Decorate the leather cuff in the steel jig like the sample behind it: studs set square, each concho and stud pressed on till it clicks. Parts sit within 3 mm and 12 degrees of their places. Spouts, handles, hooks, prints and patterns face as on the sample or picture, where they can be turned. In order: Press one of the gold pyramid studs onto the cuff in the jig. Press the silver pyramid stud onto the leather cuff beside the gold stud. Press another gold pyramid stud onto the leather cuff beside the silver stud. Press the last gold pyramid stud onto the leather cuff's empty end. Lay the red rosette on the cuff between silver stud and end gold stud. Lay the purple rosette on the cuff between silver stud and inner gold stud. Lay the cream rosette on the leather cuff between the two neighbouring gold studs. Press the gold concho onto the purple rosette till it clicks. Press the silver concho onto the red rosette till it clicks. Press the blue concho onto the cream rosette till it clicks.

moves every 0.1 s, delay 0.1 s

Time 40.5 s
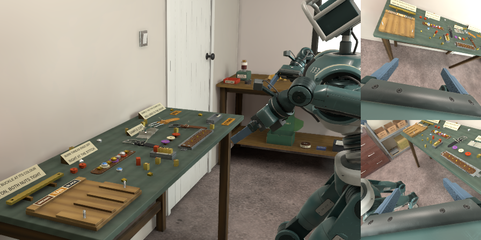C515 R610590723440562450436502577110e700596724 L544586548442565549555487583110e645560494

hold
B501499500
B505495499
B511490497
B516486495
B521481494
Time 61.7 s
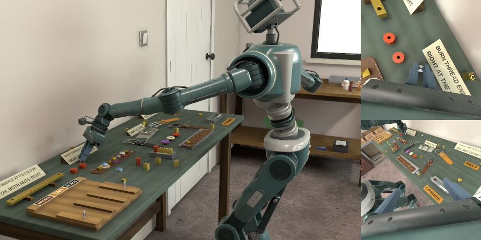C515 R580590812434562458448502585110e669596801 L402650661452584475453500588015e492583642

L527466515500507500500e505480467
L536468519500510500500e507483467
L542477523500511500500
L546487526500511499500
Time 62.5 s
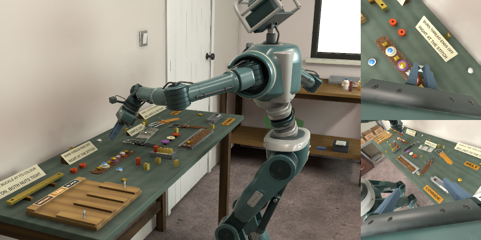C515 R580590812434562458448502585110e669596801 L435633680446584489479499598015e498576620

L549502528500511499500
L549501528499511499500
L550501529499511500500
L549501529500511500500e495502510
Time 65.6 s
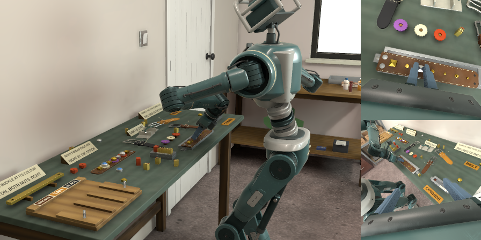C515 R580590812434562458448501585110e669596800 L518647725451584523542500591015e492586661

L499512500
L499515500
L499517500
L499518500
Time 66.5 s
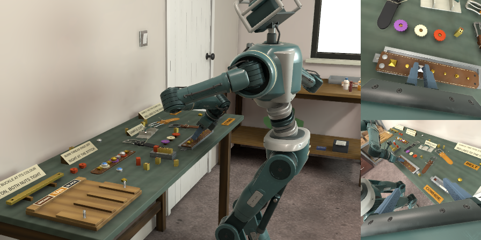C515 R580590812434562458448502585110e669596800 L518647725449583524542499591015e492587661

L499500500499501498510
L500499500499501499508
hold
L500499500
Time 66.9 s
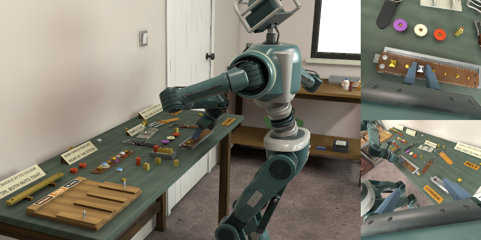C515 R580590812434563458448502585110e669596801 L517647725451584523543500590023e492587660

hold
hold
hold
L500495500e498495502
L499488499500499500500e497491501
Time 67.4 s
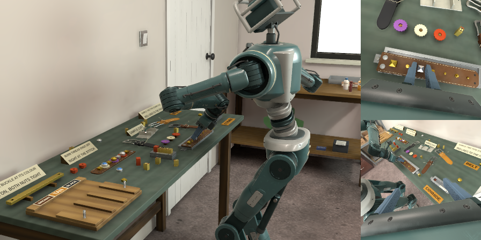C515 R580590812434562458448502585110e669596801 L518647725451584523543500590023e492587660

L497476496500496499500e496487498
L492469490500492499504e493479493
L480473478501488499500e493476476
L469481466501486498500
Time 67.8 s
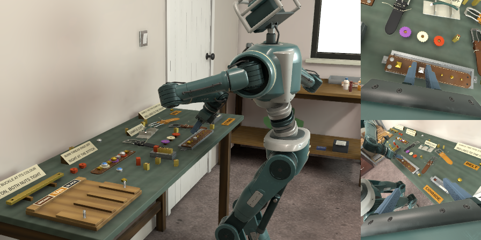C515 R580590812434562458448502585110e669596801 L515636722450584520536499593027e490578656

L463491459500485498500
L462497458500485498500
L462500458500485498500
L461500457501485499500e516488448
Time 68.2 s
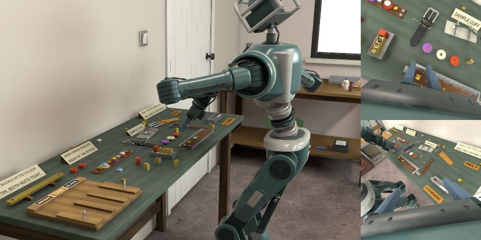C515 R580590812434562458448502585110e669596801 L501633707449586510517498599027e491574639

L461500457501485499500e518486453
L462500457500485498500
L464500456500485498500
L466500455500485498500
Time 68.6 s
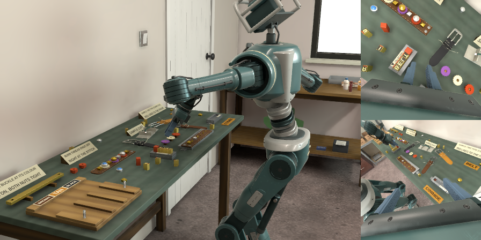C515 R580590812434562458448502585110e669596800 L483633687451587498492497600027e501569614

L468500453500486498500
L470500452501486499500
L474500450501485499500
L476500449500485498500
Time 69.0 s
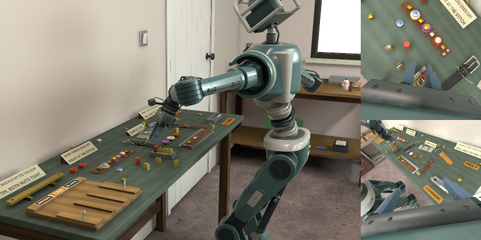C515 R580590812434562458448502585110e669596800 L471633670454588490474497597027e508567604

L479500447500485498500
L481500447500485498500
L483500446500485499500
L484501446500485499500
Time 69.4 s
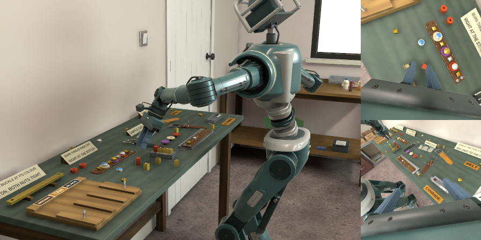C515 R580590812434562458448502585110e669596800 L462633648460589481453498588027e518565595

L484502446501485498500
L484504448501485498500
L486516454500486498500
L489527463500487499500
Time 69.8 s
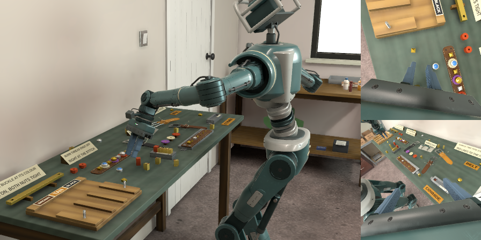C515 R580590812434562458448502585110e669596800 L454635623468591473433499574027e524565590

L493529478500490499500
L497524492500494500500
L499515499500498500500
L500507500e496498502
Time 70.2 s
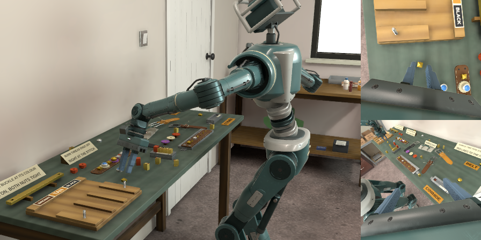C515 R580590812434562458448502585110e669596801 L451646615473591469424500565027e522566592

hold
hold
hold
hold
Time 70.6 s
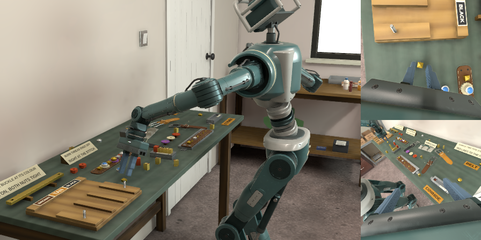C515 R580590812434562458448502585110e669596800 L451647615473591469424500566027e521566592

hold
L500502499
L499505499
L498509498
L497511497
L497510497
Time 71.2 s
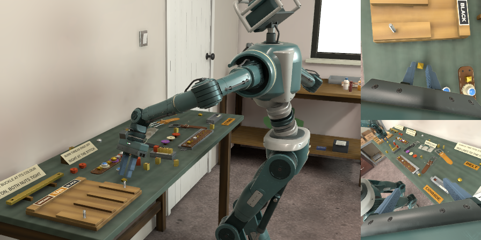C515 R580590812434562458448502585110e669596800 L451649614473591469424500566027e520566593

L498507498
L499503499
hold
L500500500500499500500
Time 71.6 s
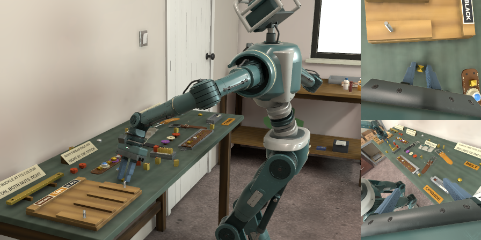C515 R580590812434562458448502585110e669596800 L450652613473591469425500566027e520567593

L500500500500499500473
hold
hold
hold
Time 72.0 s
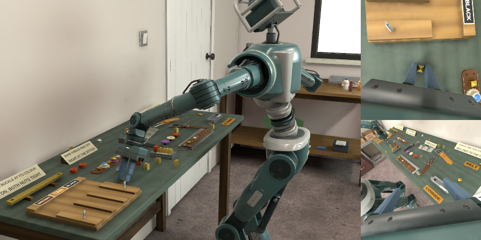C515 R580590812434562458448502585110e669596800 L450652613473591469424500565015e520567593

hold
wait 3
L500494500
L500486501500502500500
L502473504500505500500
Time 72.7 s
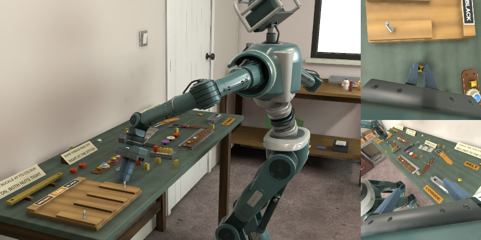C515 R580590812434563458448502585110e669596800 L450651613473591469424500565015e520567593

L505464509500508500500
L512463521500511500500
L520470534500513500500
L526483545499513500500
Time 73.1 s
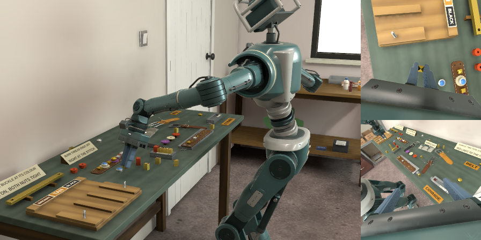C515 R580590812434562458448502585110e669596800 L454636620469591473433500575015e526564589

L528494549499513500500
L529500551500513499500
L528501551500514500500
L528501551500514500500
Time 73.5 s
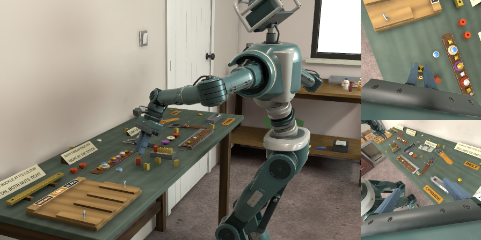C515 R580590812434563458448502585110e669596800 L466633640464591479449500586015e523565591

L529501551500513500500e477501515
L529501551500513499500
L529499551500514500500
L530501551500514499500
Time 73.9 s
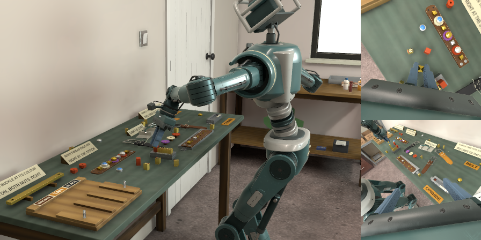C515 R580590812434563458448502585110e669596801 L476633659461591485465500594015e515565597

L529501551500513500500
L529501552500513500500e467507541
L529500552500514500500e468505547
L529500552500514500500e471507552
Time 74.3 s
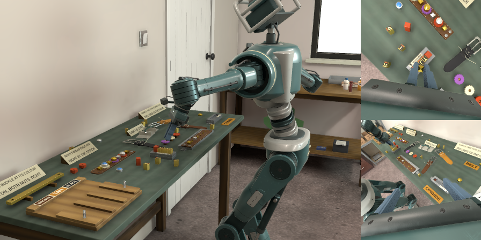C515 R580590812434563458448502585110e669596800 L489633681459591493484500599015e502569612

L530500552500513500500e474508556
L530500551500513499500e480508559
L530500551500514499500e485507559
L530500552501514500500
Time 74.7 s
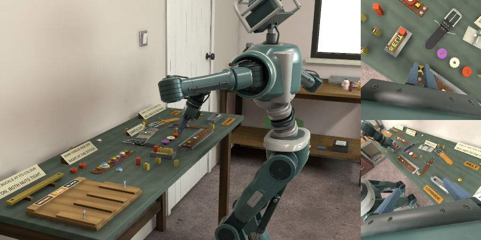C515 R580590812434563458448502585110e669596801 L503633705459591502506501600015e490572642

L530500552501514500500
L530501551500514500500
L530503550500513500500
L528512547500513500500e508508550
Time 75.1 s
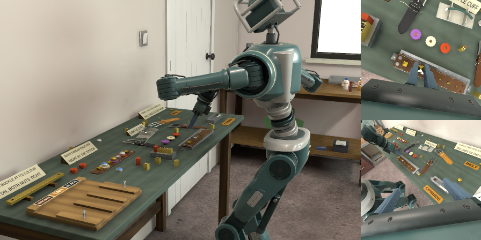C515 R580590812434563458448502585110e669596801 L514633724460591509524500597015e489575661

L524521541501513500500e510509540
L515525526501510500500
L506523510500505499500
L500515501500502499500
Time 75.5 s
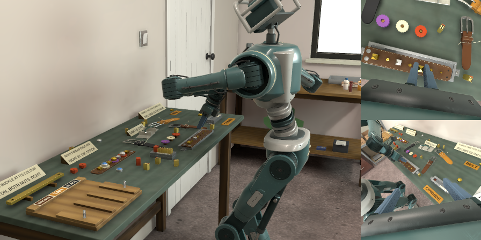C515 R580590812434563458448502585110e669596801 L524641740461591517540500592015e493579678

L499507500
L499503500
hold
hold
